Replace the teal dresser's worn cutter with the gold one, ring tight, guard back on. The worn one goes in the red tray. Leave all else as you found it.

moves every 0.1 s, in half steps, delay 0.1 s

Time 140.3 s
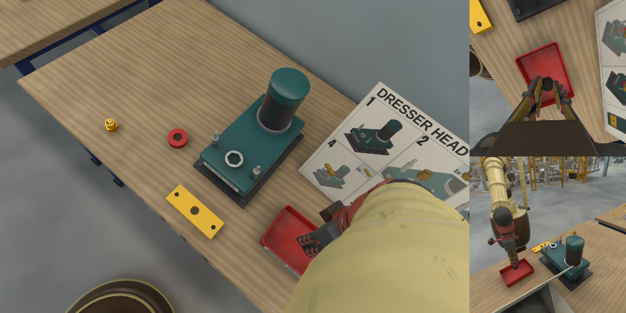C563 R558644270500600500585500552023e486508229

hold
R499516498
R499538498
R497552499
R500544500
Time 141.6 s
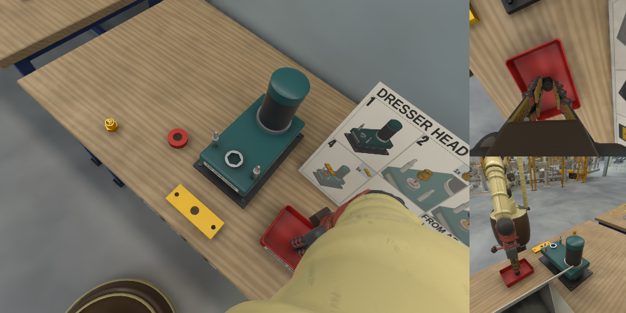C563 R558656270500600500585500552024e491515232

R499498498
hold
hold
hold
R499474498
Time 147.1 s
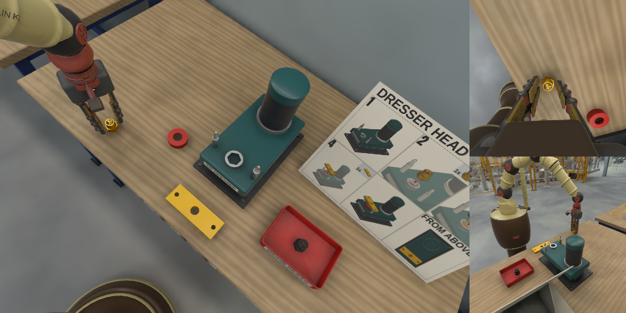C563 R433657348500600500585500552038e426514272

hold
hold
hold
hold
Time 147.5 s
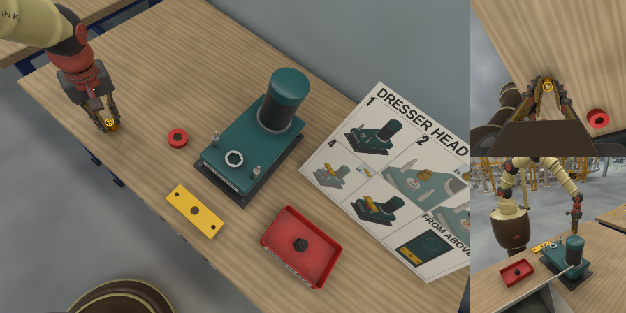C563 R433657348500600500585500552024e426514272

hold
hold
hold
hold
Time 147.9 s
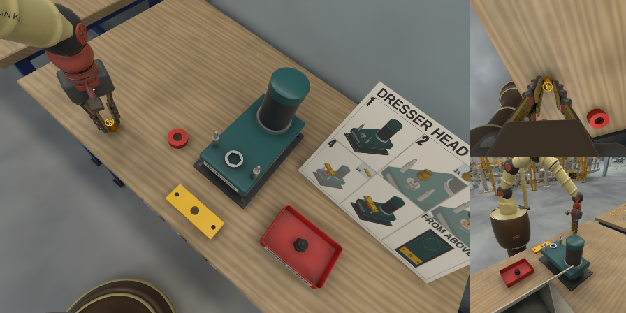C563 R433657348500600500585500552023e426514272

R501476497
R500454496
R503428494
R512420484500502500500
R534422470500504500500
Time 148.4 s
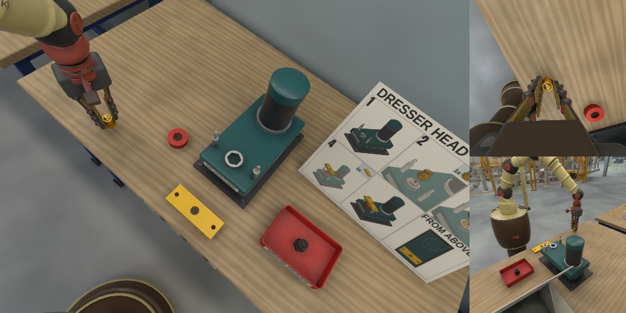C563 R433650348500600500585500552023e426510268

R556434452500506500500
R573444441498508501500
R579448440498508501500
R583452442500508500500
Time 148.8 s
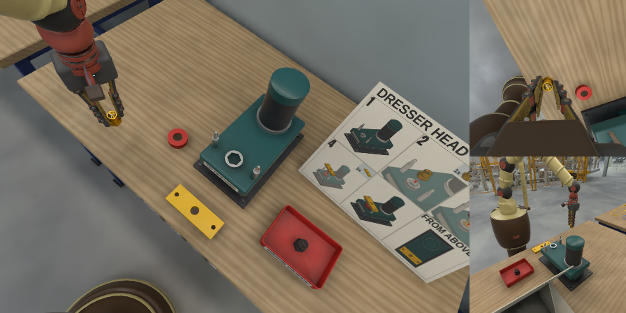C563 R445635338499600500588500548023e432498255

R586456445499508498500
R590458447499508498500
R594460452499508498500
R596462455497506499500
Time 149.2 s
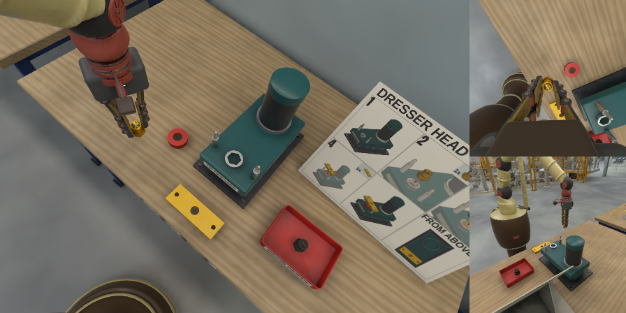C563 R461627329499600501590500543023e437494247

R599464461497506499500
R603468468499508498500
R605472471499508498500
R607476475499508498500
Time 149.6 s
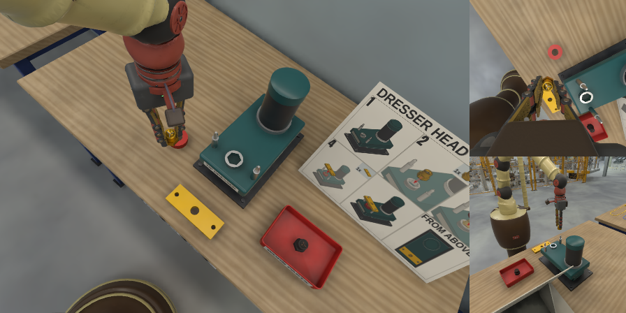C563 R484620320499600500593501538023e446492241

R607480479501508497500
R605488485501508497500
R599500490499506498500
R575522496499504498500
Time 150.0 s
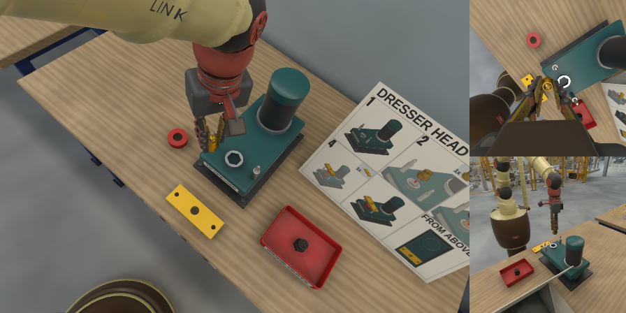C563 R503617317499600500594501533023e453494241

R546542498501504497500
R519548497
R503544496
R496528497
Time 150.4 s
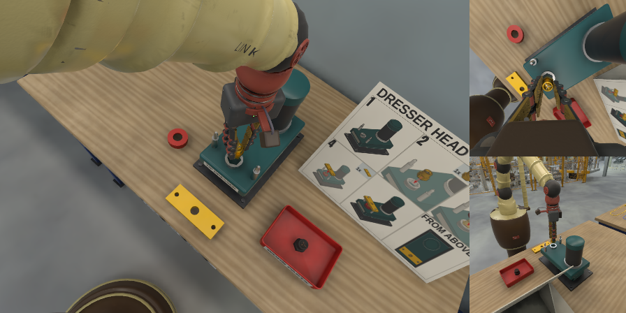C563 R515625317499600500595501531023e461499245

R498514496
R498504496500500500500
hold
R499496498
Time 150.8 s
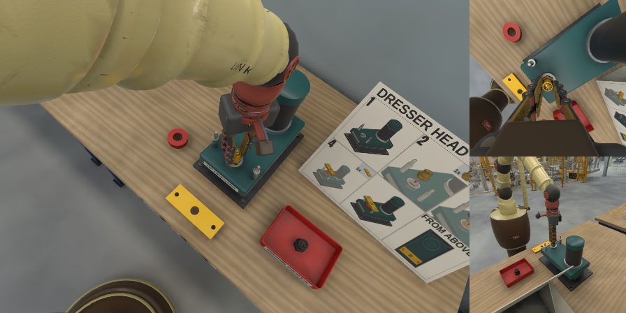C563 R515630316500600500595500531023e462501246

hold
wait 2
R501500497
R501506497
R499508498
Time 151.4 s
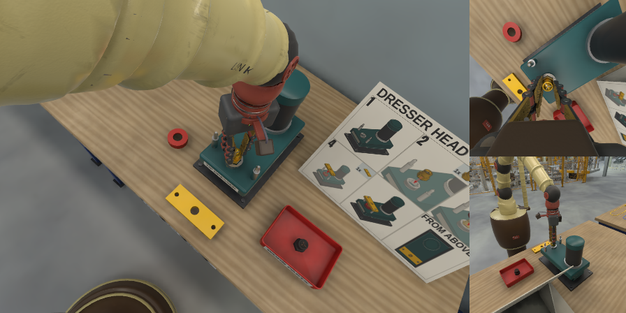C563 R515630317500600500595500531023e462502247

R498508496
R498506496
R498506496
R499506498
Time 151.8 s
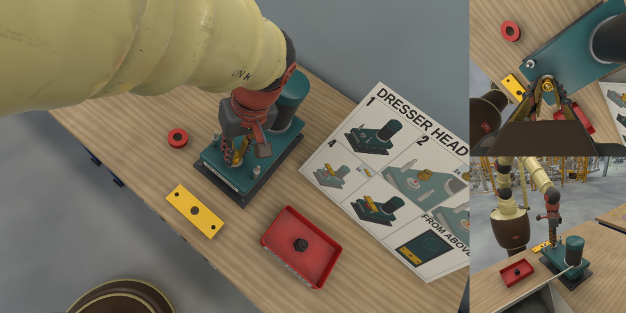C563 R515633317500600500595500531023e462502247

R499506498
hold
R498498496
hold
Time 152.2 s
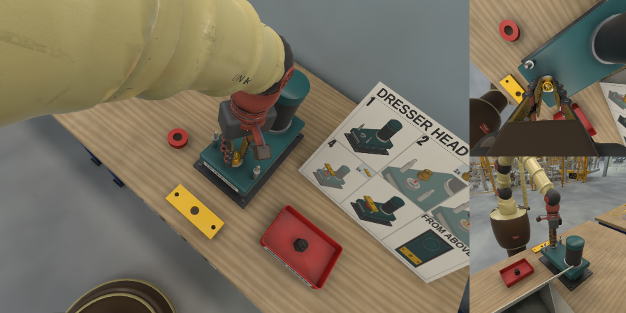C563 R515634317500600500595500531023e463503248

hold
R498498496500500500514
R498498496500500500512
hold
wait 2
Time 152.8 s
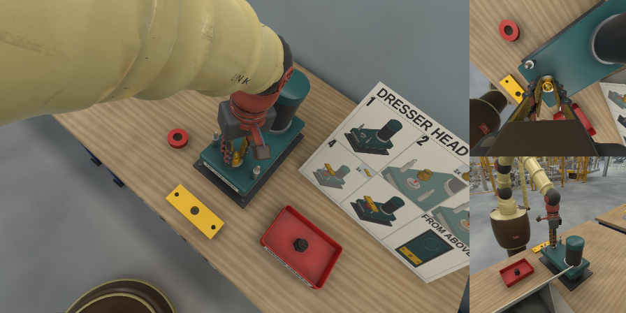C563 R515634317500600500595500531025e463503248

R501496497
hold
hold
hold
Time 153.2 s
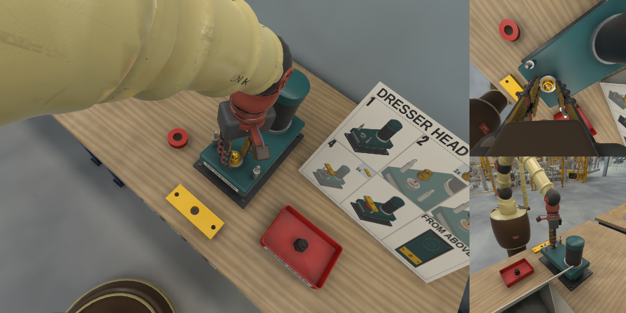C563 R515635317500600500595500531035e463503248

hold
R499474498
R499448498
R497424499500496500500
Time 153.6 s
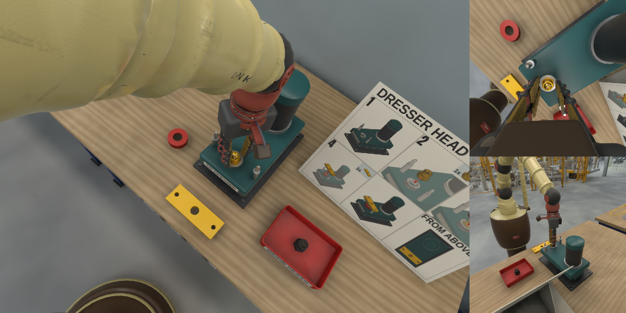C563 R515632317500600500595500531035e462503248

R491422500500490500540
R477444512500480500500
R460478523500468500500
R449510532498462501500
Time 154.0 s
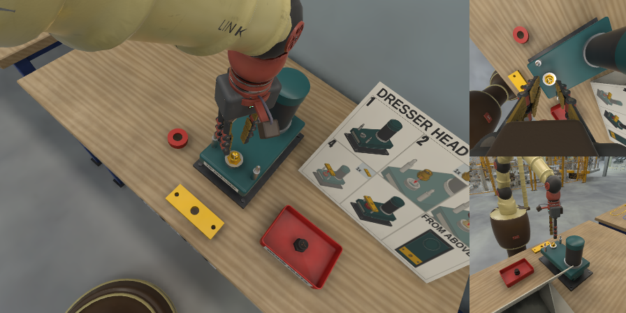C563 R512619319500600500591500540038e458497244

R448522535500460500500
R449528532501460502500
R452530528501460502500
R452532528500460500500
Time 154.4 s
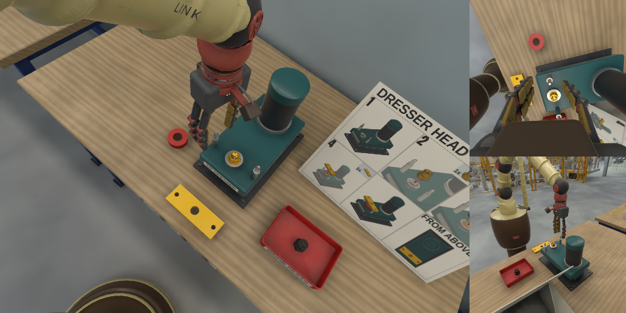C563 R501624326500600500576500565071e455499248

R453534527502460499500
R454536529503460501500
R456538528501460502500
R456538528500460500500
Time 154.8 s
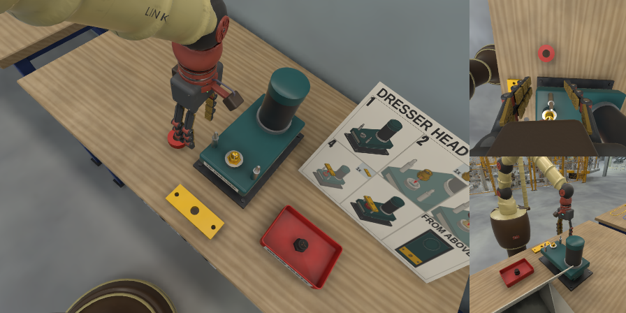C563 R492632333500600500554500584075e452502254

R457542525502460499500
R459544524502460499500
R461546521501460502500
R469544519501464502500
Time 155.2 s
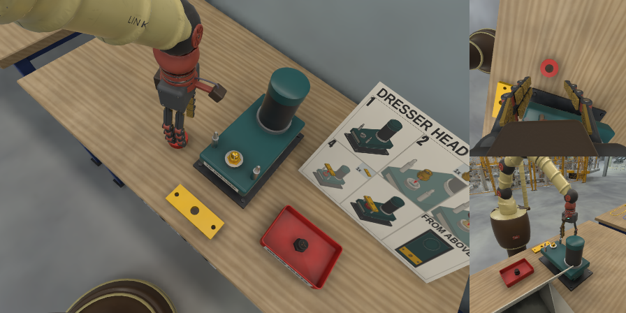C563 R483642339500600499527501596075e450507261

R477542512503468501500
R487530505502478499500
R493516499502488499500
Re505508518
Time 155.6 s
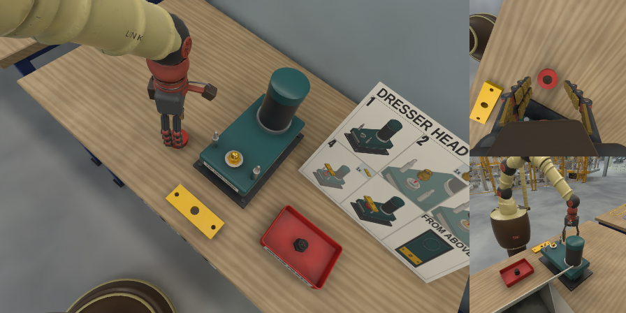C563 R479651341500600500507500600075e449513266

R498500496500498500500
hold
hold
hold
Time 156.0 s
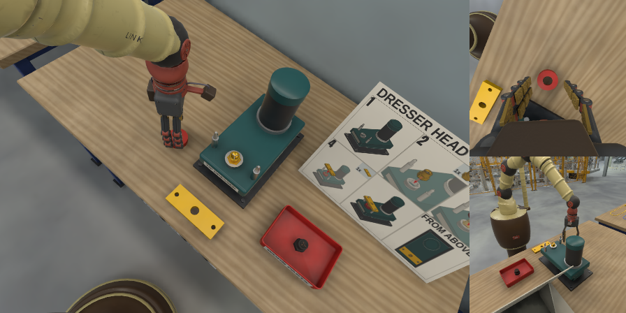C563 R478651341500600499506501600075e449513267

hold
R501508497503500501494
R501522497
R500534496500500500500
R499534498
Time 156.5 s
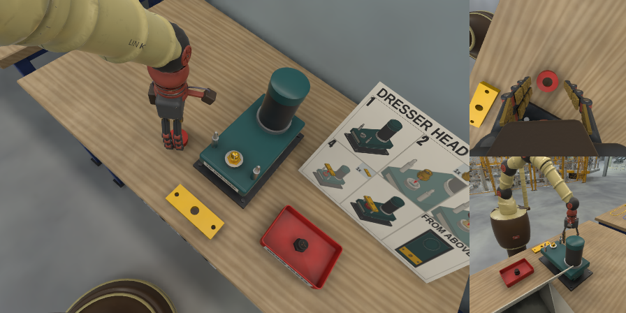C563 R479655341500600500506500600075e450514267

R498528496
R498516496
R500506496
hold
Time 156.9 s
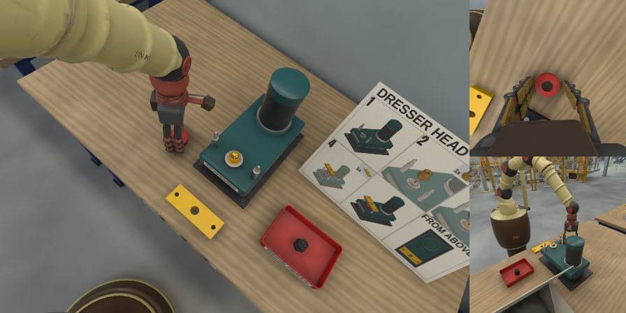C563 R478660341500600500506500600069e450518270

hold
R498496496500500500475
hold
hold
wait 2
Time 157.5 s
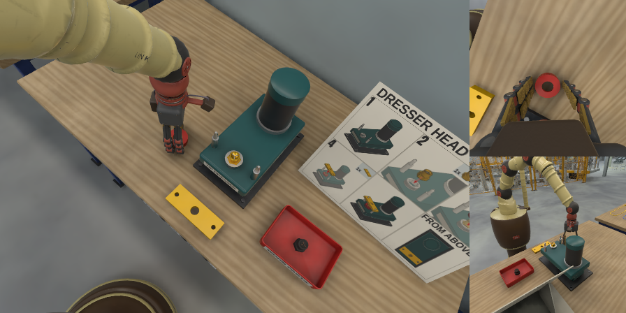C563 R478660341500600500506500600068e450518270

hold
hold
hold
hold
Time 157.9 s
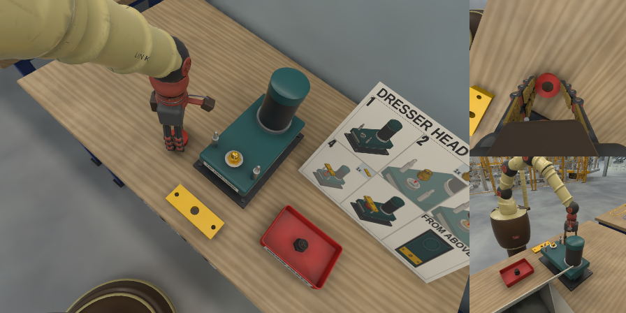C563 R478660341500600500506500600054e450518270

hold
hold
hold
R501476497
R500454496500498500500
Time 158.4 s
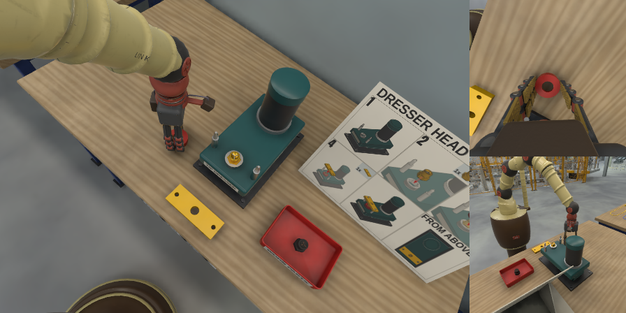C563 R478660341500600500506500600054e450518270

R502426483500488500500
R503410467500478500500
R508406448500472500500
R514412433500470500500
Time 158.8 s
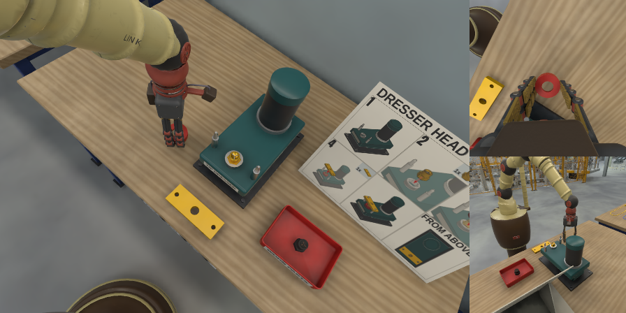C563 R479645337500600501495499600054e448506260

R526420425498468501500
R536424427498468501500
R549432431497470499500
R563436439497470499500
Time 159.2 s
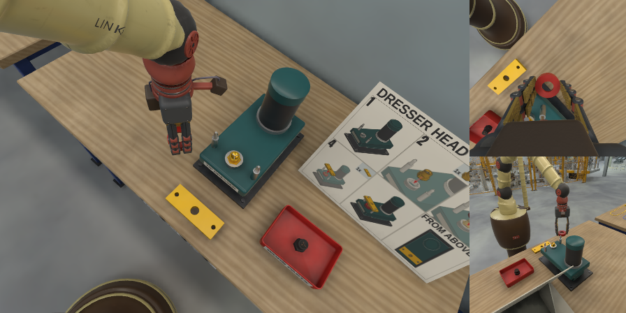C563 R484631324500600501476499597054e447497249

R579444453497470499500
R590452470500468500500
R598468488499470498500
R596484501499472498500
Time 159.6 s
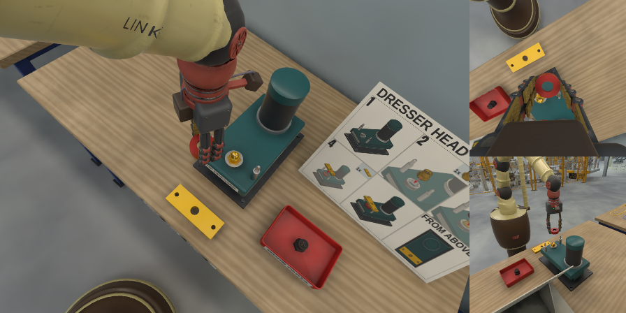C563 R499620315499600501455499589054e451493240

R572512507499478498500
R542534507499484498500
R517542502501492497500
R504538498
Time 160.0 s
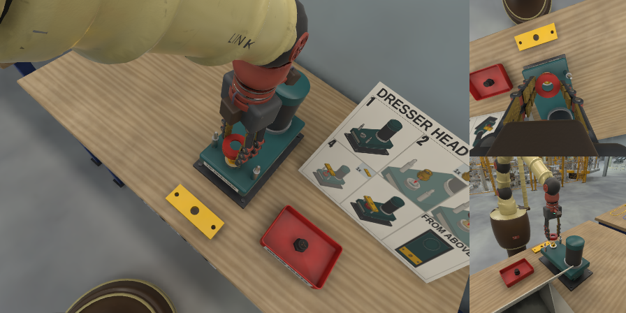C563 R514622316499600499441500581054e460498244

R500524496
R500512496
R499504498
hold
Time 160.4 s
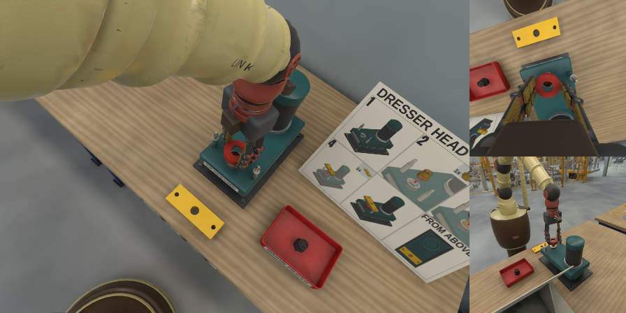C563 R515629316500600500440500580054e462500246

hold
hold
R500506496
R500516496
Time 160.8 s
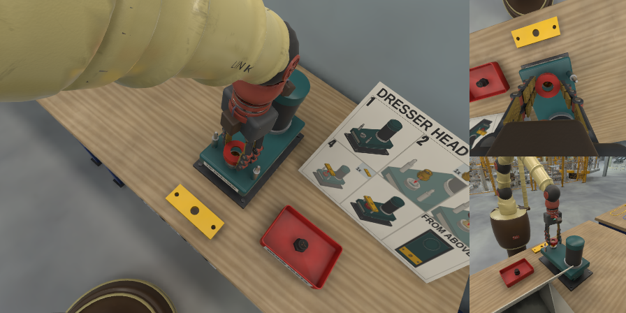C563 R515629316500600500440500580054e462500246

R500522496
R499520498
R498520496
R498518496
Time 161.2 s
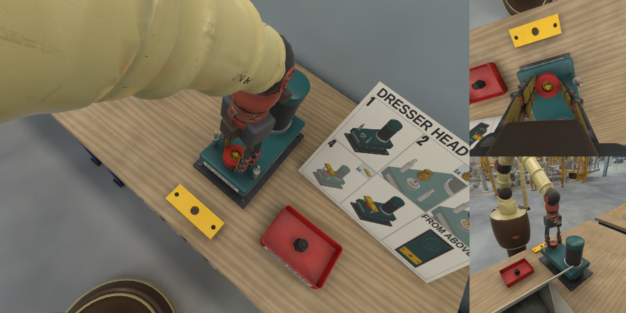C563 R515634316500600500440500580054e463502248

hold
R500502496
hold
hold
R498500496500504500500
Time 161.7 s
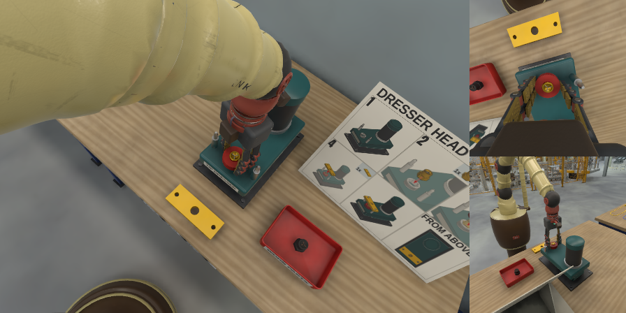C563 R515636316500600500440500580054e463503249

R498500496500516500500
R498500496500552500500
R498500496501588502500
R498500496501608502500
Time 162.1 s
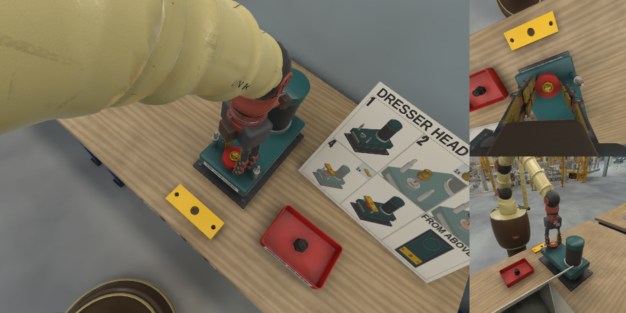C563 R515636316500600500454500589054e463503249

R498500496501614502500
R498500496501614502500
R498500496501614502500
R498500496501614502500
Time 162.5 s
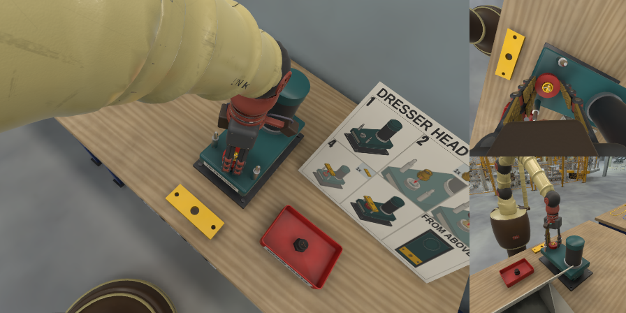C563 R515636316500600500530500595054e463504249

R499500498503614501500
R499500498503614501500
R499500498503614501500
R499500498503614501500
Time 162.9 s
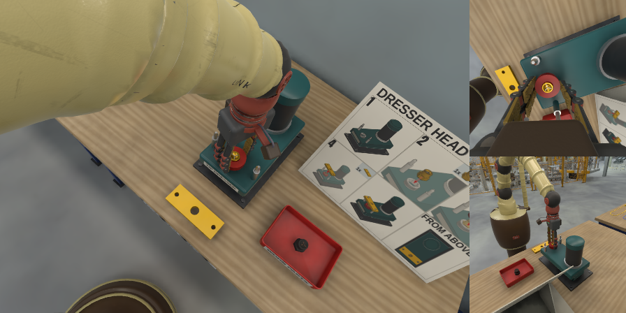C563 R515636316500600500590500543054e463504249

R499500498501614502500
R499500498501614502500
R499500498503614501500
R499500498503614501500
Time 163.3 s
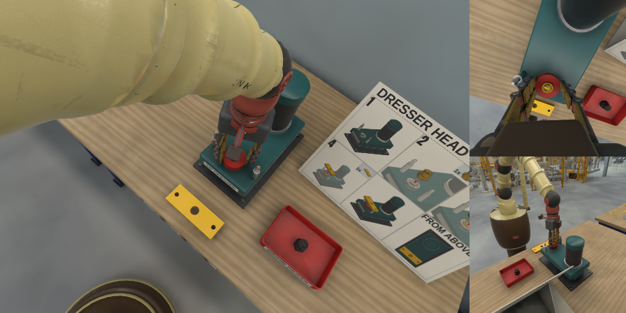C563 R515636316500600500589500455054e463504249

R499500498501614502500
R499500498501614502500
R501500497503612501500
R501500497503612501500
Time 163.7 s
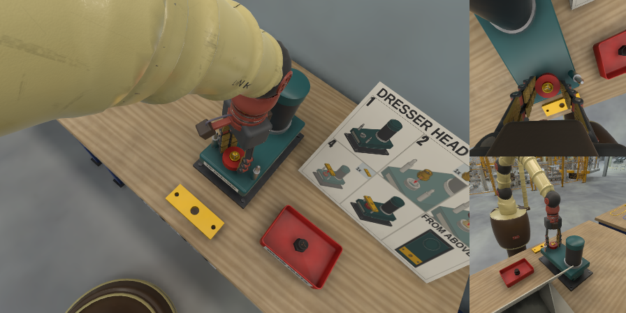C563 R515636316500600499538499408054e464504249

R501500497503614501500
R500500496503614501500
R498500496503614501500
R498500496503614501500
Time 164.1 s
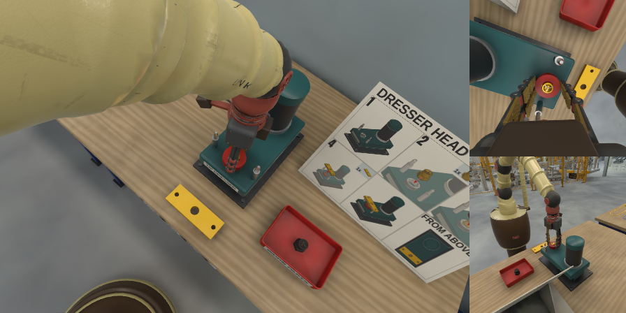C563 R515636316500600499460499409054e464504249

R498500496502614499500
R498500496502614499500
R498500496502614499500
R500500496502614499500
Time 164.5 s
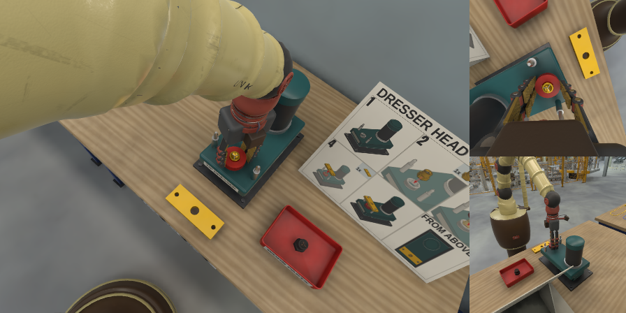C563 R515637316499600500403499476054e464504249

R498500496502606499514
R500500496500572500508
R500500496500534500500
R500500496500508500500
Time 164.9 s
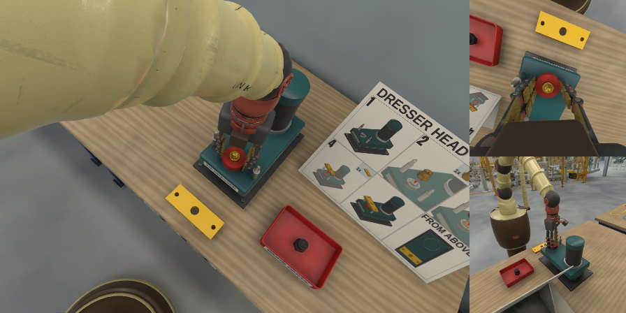C563 R515637316499600500406499535054e464504249

R499500498500490500500
R499498498502452499500
R499494498501416497500
R500494496499398498500
